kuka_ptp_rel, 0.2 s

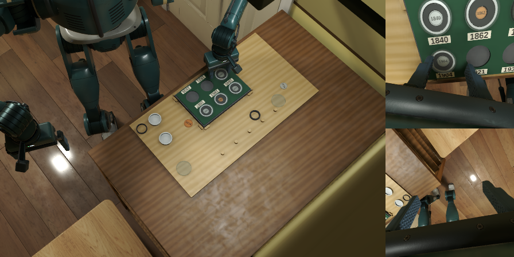R joints 105 40 -87 84 -79 104 -135, 509 -219 1095, 0 0 -100, 0 -100 0, 110. L joints 25 98 -50 135 77 -68 47, 271 369 864, 1 1 -100, 9 -100 -1, 56. Torso joints 384. Base. Camera 981 52 2141, -38 12 -92, 27 96 1

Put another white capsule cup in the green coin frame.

L: PTP_REL {A1 2.23, A2 -12.32, A3 4.21, A4 -1.10, A5 -2.91, A6 -12.14, A7 5.15}
